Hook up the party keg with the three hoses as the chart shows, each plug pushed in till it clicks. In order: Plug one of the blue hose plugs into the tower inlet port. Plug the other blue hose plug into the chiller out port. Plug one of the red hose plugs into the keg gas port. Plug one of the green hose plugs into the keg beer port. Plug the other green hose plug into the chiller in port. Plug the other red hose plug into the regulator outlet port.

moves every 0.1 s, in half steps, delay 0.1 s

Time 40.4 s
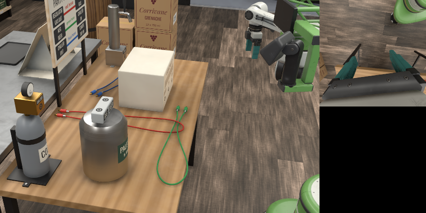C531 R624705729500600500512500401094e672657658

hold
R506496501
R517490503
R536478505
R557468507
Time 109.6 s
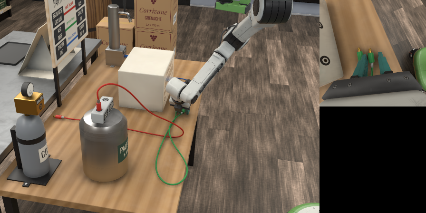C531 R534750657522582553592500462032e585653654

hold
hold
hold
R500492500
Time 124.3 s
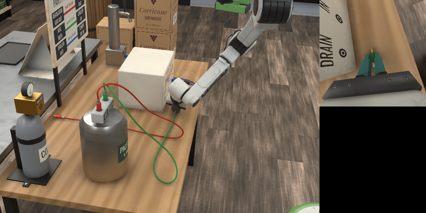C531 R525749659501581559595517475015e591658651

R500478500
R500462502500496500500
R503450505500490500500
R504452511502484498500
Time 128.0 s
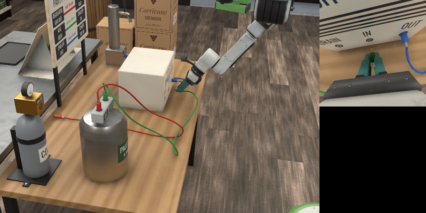C531 R529739690443582512520500598015e619632664

hold
R494498501500500498500
R486498503
R476496503500498498500
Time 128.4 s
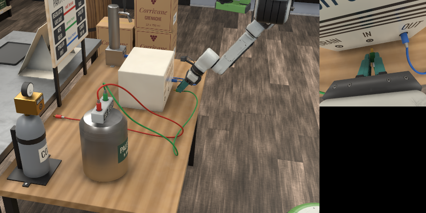C531 R528739691444582512520500598015e618631664

R470494504500498498500
R474496503
R480498502500500498500
R486498501
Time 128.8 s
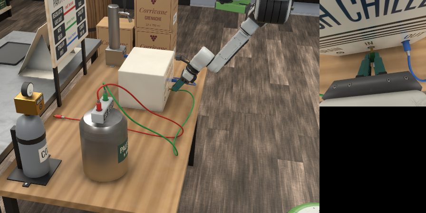C531 R523738691445583511520500598015e612630666

R488498502
hold
hold
hold
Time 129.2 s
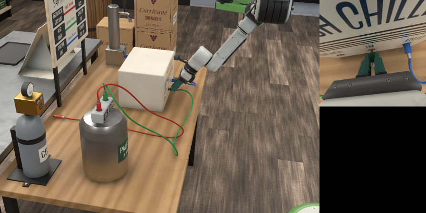C531 R522738692446583511520500598015e609629667

R488500502
R478500504
R473500506
R471498506
R473496506
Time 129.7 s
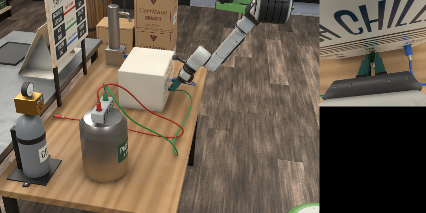C531 R520738692447584510520500598015e606628668

hold
R490496502
R498496500
R504496499
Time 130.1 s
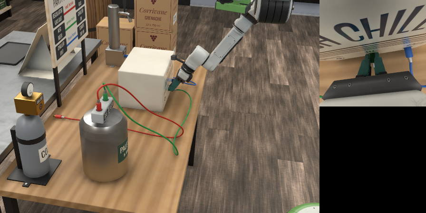C531 R519738692447584510520500598015e605628668

R506496499
R506498499
hold
hold
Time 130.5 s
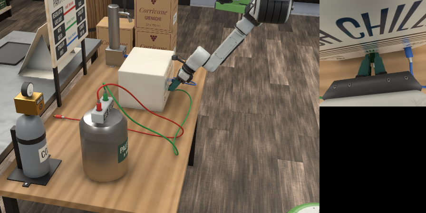C531 R519738692445583511520500598015e607629667

R506498499500500500517
hold
hold
hold
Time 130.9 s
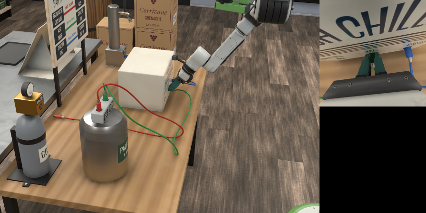C531 R519738692445583511520500598016e607630667

hold
hold
R502494498
R505484497
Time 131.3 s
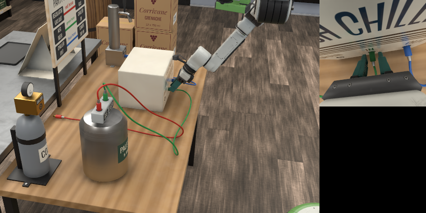C531 R520738692445583511520500598032e608629667

R514468497
R524448497
R527438494
R529440494
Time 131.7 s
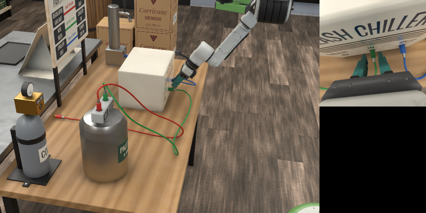C531 R523730691445583511520500598032e612623669

R525452495
R518468496
R507482496
hold
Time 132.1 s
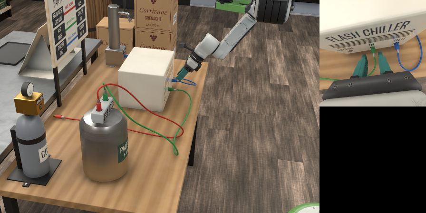C531 R528721690445583511520500598032e617613670

hold
hold
R502484502
R504464501
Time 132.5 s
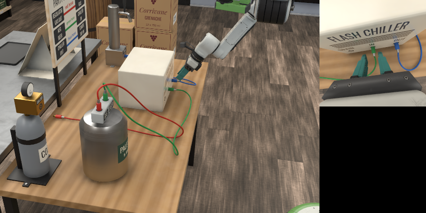C531 R528720690445583511520500598032e617612670

R504432501
R506408499
R511392502
R515390501
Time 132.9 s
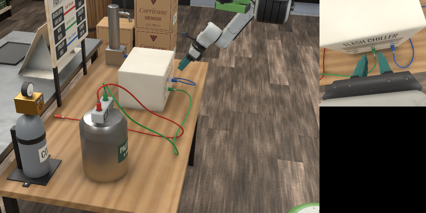C531 R529705690445583511520500598032e619599671

R519390502
R525392503
R527402503
R527418503
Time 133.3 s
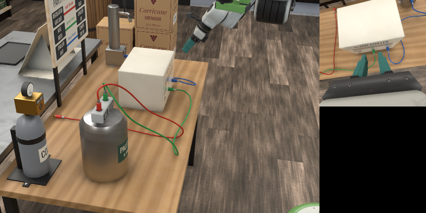C531 R534682691445583511520500598032e623576668

R521442504
R515466503
R506484501
hold
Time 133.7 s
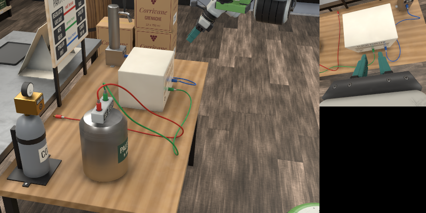C531 R538671691445583511520500598032e627564663

hold
hold
B501499501
B504498504
B509496509
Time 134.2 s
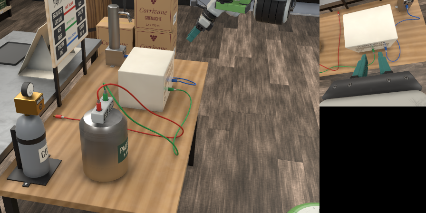C531 R537670691445583511519500598032e627564663

B514494514
B518492518
B522490522
B527488526
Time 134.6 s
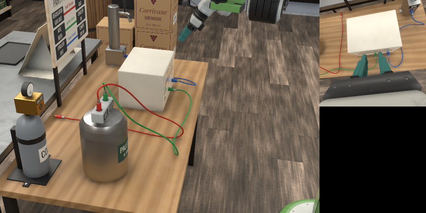C531 R525670691445583508515500599032e618564666

R500500500 B531486530
B533485533
B536485536
B538484538
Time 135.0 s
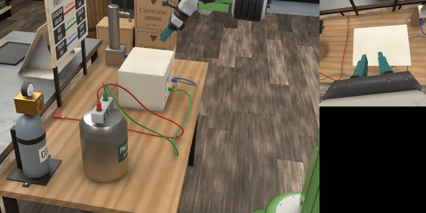C531 R502670688444583503505500600032e597564671

B540483539
B541482540
B541482541
B541482541
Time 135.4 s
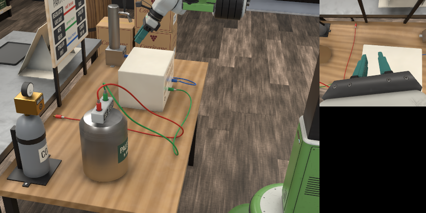C531 R472671680444583496493500600032e570564676

B540482539
B539483538
B537484536
B534485534
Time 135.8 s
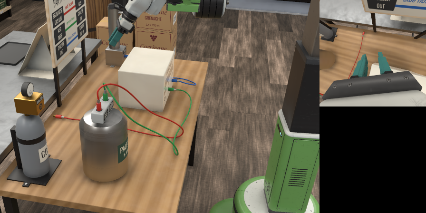C531 R444671670445583489481500598032e541564677

B531487531
B528488528
B524489524
B520491519
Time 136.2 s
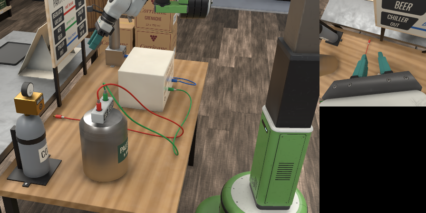C531 R424671659447583484471500596032e518564675

B516493515
B511495511
B506497506
hold
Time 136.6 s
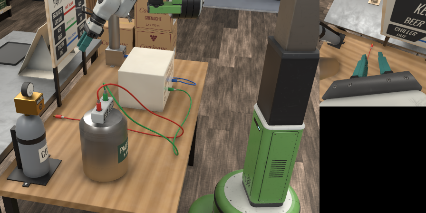C531 R415671654447583482468500595032e507564674

hold
hold
R500514498502502500495
R499532494502506500500
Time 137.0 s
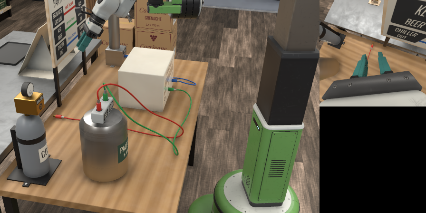C531 R415671654447583482468500595032e506564674

R500558488504510497500
R499582484505514497500
R496598480507516496500e462578512
R498604480507518494500e472598514
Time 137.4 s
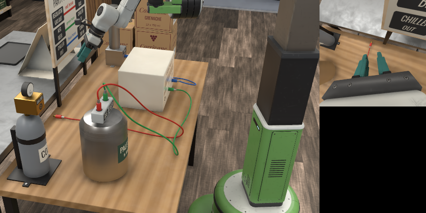C531 R414685651447584489475498597027e501571675

R500606480507518494500e478608511
R497606478507518494500e478614504
R496604478507518494500e476616495
R491602477507516494500e475612487
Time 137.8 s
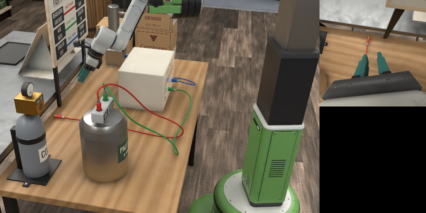C531 R414708647450587499488494599027e496594677

R485596477509516494500e479614480
R475588477507518494500e490622473
R461568478507518494500e484610464
R445550479507516494500e471592457
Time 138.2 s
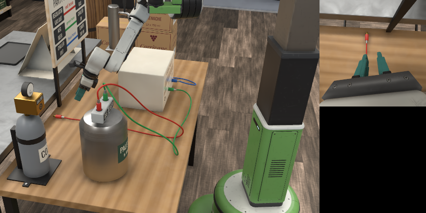C531 R410727642455589509500490599027e492619673

R426528481507516494500e462578453
R419512482505514495500e449560449
R425502485505512497500e442530455
R436498489505510497500e441510461
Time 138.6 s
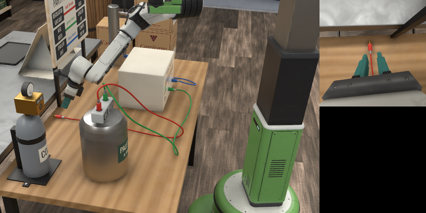C531 R394733638460590517510485598027e483635664

R455498491504508497500e455502473
R472496494
R487496499
hold
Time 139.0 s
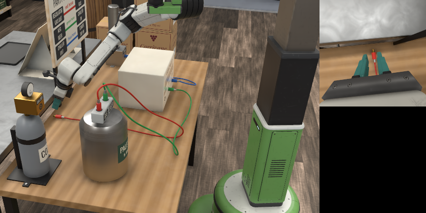C531 R386733636462590521514483598027e474637657

hold
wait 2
R500512502500502500500
R503526504500504500500
R508546507500504500500
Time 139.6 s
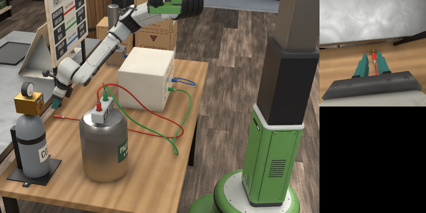C531 R386734637462590521514483598027e473637657

R508558511500504502500
R508558509
R503544505500502500500
R501530504
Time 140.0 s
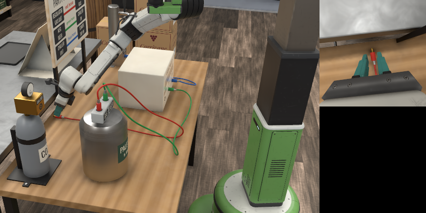C531 R387745638462590522517483597027e474644653

R500518502e508520488
R502508502
hold
hold
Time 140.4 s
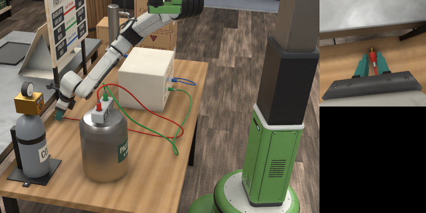C531 R388750639463590522517483597027e475648650

hold
hold
R500500500500500500473
hold
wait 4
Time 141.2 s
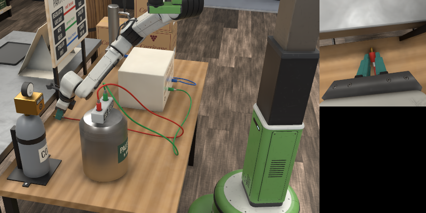C531 R387750639463590522517483597016e475648650

hold
hold
R500490500
R500474500
R499450496
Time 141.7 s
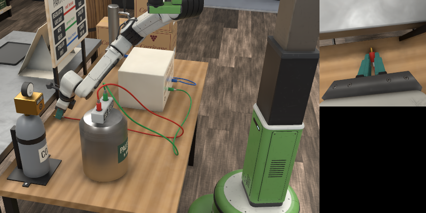C531 R388748639463590522517483597015e475648650

R498422488
R495404477498500500500
R493396465
R492398453498500498500
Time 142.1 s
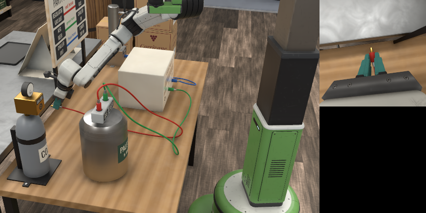C531 R387732635462590522518484597015e476640657

R493398446496500499500
R496402442
R503408436496502501500
R511416426496502501500
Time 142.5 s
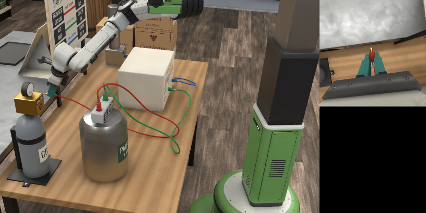C531 R386711624462590520518486597015e472629660

R518422421496500501500
R521426416
R525428415498500498500
R525428413496500499500
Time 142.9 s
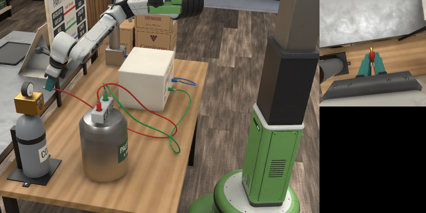C531 R390694607461591518518488598015e468623660

R527428413
R527430413496500501500
R527430413496502501500
R527430413
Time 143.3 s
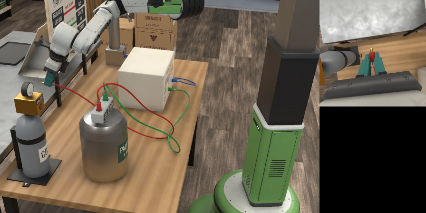C531 R395679589461591515518491598015e460618655

R527430413498500498500
R527430413496500499500
R527428413
R525432415496500501500e449450443
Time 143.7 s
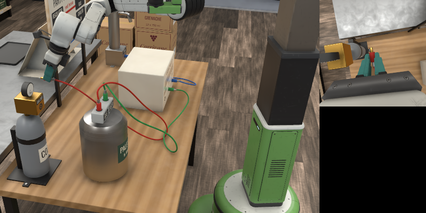C531 R401664570461591513519494598015e450614646

R526438417e451434441
R529454422496500501500e460452443
R530480428e466462444
R532516440496500499500e473474450
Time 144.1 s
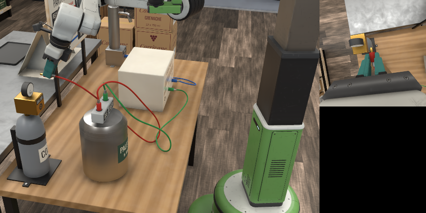C531 R407653553461591511519496598015e440603633

R533548450496500501500e481508459
R533574460496502501500e488546464
R532590467496500501500e494560471
R521586475496500501500
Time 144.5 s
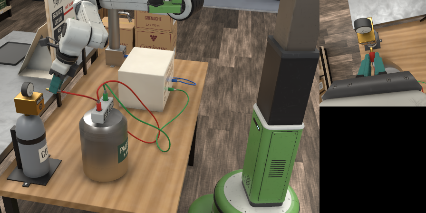C531 R413664543460591510520498598015e436604624

R503570485
R491546494
R486526501
R488510502
